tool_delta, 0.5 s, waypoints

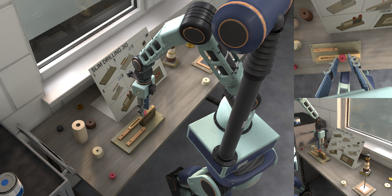R -12 1014 872, 0 100 0, 47 0 88, 37. Base. Camera 1135, 0 73 68, 100 0 0

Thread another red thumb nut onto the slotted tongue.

R497426470500500429507 B500500500
